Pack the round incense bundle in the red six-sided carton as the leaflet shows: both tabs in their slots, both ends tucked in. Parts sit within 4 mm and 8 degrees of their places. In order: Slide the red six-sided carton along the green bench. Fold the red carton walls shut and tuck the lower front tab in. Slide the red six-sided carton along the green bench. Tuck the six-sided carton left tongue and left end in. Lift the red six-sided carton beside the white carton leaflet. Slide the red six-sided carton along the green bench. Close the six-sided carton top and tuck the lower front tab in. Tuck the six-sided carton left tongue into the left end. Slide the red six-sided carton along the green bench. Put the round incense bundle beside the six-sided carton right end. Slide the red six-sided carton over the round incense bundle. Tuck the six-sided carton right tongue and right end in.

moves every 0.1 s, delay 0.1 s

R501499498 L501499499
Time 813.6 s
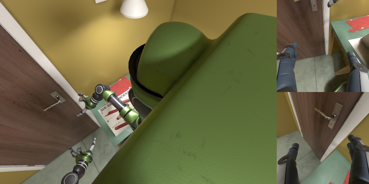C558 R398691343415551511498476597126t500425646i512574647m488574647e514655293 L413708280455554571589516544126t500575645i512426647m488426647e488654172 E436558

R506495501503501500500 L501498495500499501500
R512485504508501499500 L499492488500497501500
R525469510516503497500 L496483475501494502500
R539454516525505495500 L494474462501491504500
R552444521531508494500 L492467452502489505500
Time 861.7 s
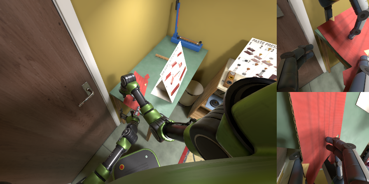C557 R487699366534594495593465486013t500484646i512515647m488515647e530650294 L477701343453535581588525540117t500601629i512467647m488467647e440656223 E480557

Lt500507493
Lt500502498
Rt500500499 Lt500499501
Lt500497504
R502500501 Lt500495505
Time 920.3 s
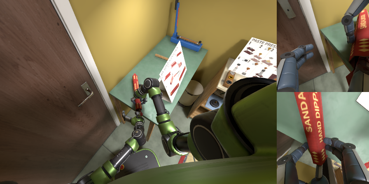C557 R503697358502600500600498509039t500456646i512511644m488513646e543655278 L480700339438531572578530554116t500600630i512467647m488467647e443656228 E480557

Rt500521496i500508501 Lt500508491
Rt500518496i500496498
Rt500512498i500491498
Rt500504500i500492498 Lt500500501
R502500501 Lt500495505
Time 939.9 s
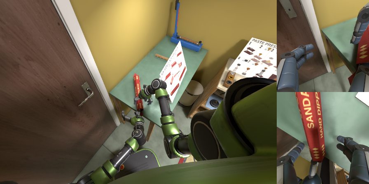C557 R508698357489599499599511510087t500442646i512546647m488545647e546655275 L479700339437531571578530555120t500604626i512467647m488467647e444656229 E480557

Rt500507500 Lt500497504
Rt500506500 Lt500494506
Lt500493507
R499500500
R492499499500500499500 Lt500496504
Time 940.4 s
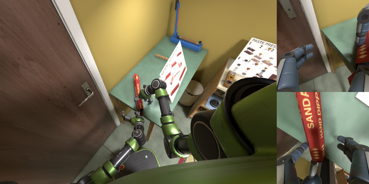C557 R507698357489599499599511510078t500451645i512546647m488546646e545655275 L479700339437531571578530555118t500603628i512467647m488467647e444656229 E480557

R483498498500500498500 Lt500499501
R477498498500500497500 Lt500501499
R474497498500499497500 Lt500503497
R479498498 Lt500504496
R485499498500500498500
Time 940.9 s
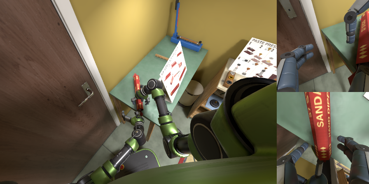C557 R501697356492600499599508510077t500452645i512546647m488546646e545655276 L479700339437531571578530555120t500604626i512467647m488467647e444656229 E480557

R490500499500500498500
R492500500501500498500 Lt500500501
R493500501501500498500 Lt500498502
R493500501 Lt500496504
R494500500500500499500 Lt500495505
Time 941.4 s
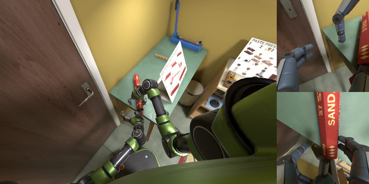C557 R497697355495600500599505510079t500452645i512548647m488548646e544655277 L479700339437531571577530556120t500605625i512467647m488467647e444656229 E480557

Ri500497500
Ri500495500m500495501
R498500501i500494500 Lt500499502
Ri500493500m500493501 Lt500501500
Ri500492500 Lt500502498
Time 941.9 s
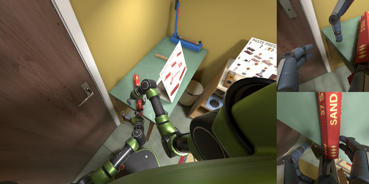C557 R495697355497600500599503510081t500452645i512550646m488550647e543655277 L479700339437531571578530555118t500603628i512467647m488467647e444656228 E480557

Rm500492500 Lt500503497
Ri500491500m500491500 Lt500504496
Rt500503500i500496500m500497500
R500501501500500500500t500505500i500499500m500501500
R503502502500500499500t500505500 Lt500502499
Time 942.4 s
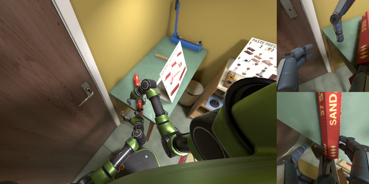C557 R496697355497600500599503510080t500453645i512550646m488550647e543655277 L479700339437531571577530556121t500605625i512467647m488467647e444656229 E480557

R508503503500500498500t500501500m500499500 Lt500500501
R512504503500500497500t500506499i500493500m500493500 Lt500498502
R514506503500500495500t500516498i500485500m500485500 Lt500496504
R513509503500500494500t500527494i500477498m500477498 Lt500496504
R510512503501500492500t500496501i500496500m500497500 Lt500496504
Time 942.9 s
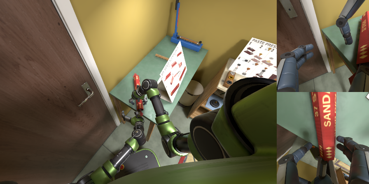C557 R499698356501600500599499510057t500467644i512540646m488541647e544655277 L479700339437531571578530555120t500604626i512467647m488467647e444656229 E480557

R507514502501500492500t500490502i500501500m500501500
R504514501501500492500t500483503i500508501m500507501 Lt500498502
R502512501t500491501 Lt500499501
R501507501500500497500t500497500i500503500m500502500 Lt500501500
R500504501500500498500 Lt500501499
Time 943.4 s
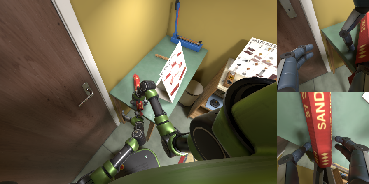C557 R502703356510599501599490510065t500458646i512540646m488540647e543655277 L479700339437531571578530555119t500603627i512467647m488467647e444656229 E480557

R500501501 Lt500502498
Lt500502498
Lt500502498
Lt500501499
hold
Lt500499501
Rt500508500i500492500m500492500 Lt500498502
Rt500501500i500499500m500499500
Rt500505500i500496500m500496500 Lt500497503
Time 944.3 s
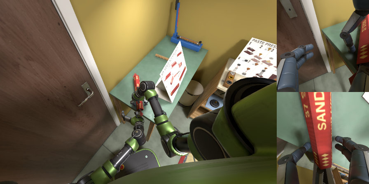C557 R502703356512599501599488510062t500460645i512539646m488539647e543655278 L479700339437531571578530556120t500605626i512467647m488467647e444656229 E480557

Rt500505500i500495500m500495500 Lt500496504
Rt500505500i500495500m500495500
Rt500505500i500495500m500495500 Lt500497503
Rt500500499i500495500m500495500 Lt500498502
Rt500503500i500499500m500498500 Lt500500501
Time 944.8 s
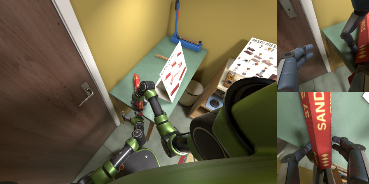C557 R502703356512599501599488510049t500466646i512532646m488532647e543655277 L479700339437531571578530555119t500603627i512467647m488467647e444656229 E480557

Rt500507498i500497499m500496499 Lt500501499
Rt500511498i500495499m500494499 Lt500502498
Rt500511498i500494499 Lt500502498
Rt500512498i500493499m500492499
Ri500493499m500492498
Lt500499501
Ri500493499 Lt500498502
Lt500497503
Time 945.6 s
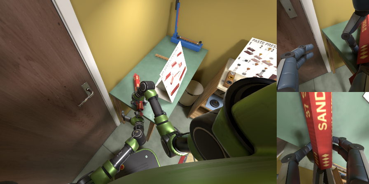C557 R502704356512599501599488510043t500468645i512529646m488528646e543655277 L479700339437531571578530555120t500605626i512467647m488467647e444656229 E480557

Lt500496504
hold
Lt500496504
Lt500497503
hold
Lt500498502
Lt500499501
hold
Lt500499500
Lt500499500
Rt500514497i500492498m500492498 Lt500500501
Rt500522493i500485496m500485496 Lt500498502
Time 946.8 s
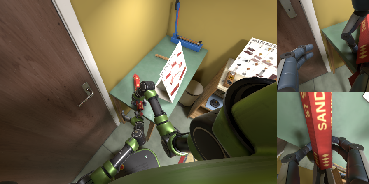C557 R502704356512599501599488510043t500468645i512529646m488528646e543655277 L479700339437531571578530555120t500604626i512467647m488467647e444656228 E480557

Rt500528490i500480494m500480494 Lt500492508
Rt500528490 Lt500488511
Rt500525492i500489498m500490498
Rt500517495i500498501m500499501 Lt500485513
Rt500511498i500503502m500505503 Lt500487511
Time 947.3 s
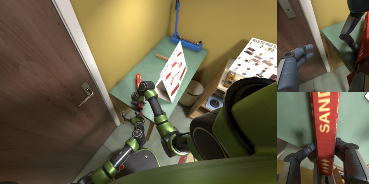C557 R502704356511599501599488510020t500477644i512514643m488513643e543655277 L480700339438532572579530554119t500603627i512467647m488467647e444656228 E480557

Rt500507499i500505502m500507503 Lt500490509
Rt500505499i500506502m500507502 Lt500493507
Rt500505499i500505501m500504501 Lt500495504
Rt500504499m500503500 Lt500498502
Rt500504499 Lt500499501
